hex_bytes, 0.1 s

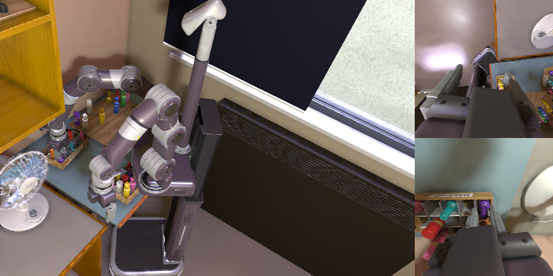R -439 1339 1114, -1 100 0, -19 0 -98, 28. L -147 1072 675, -1 100 -1, -68 0 73, 94. Base. Camera 1426, 15 69 71, 98 -21 0

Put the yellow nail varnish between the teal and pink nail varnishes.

800800800800800800B2B800800800800800800000800800800
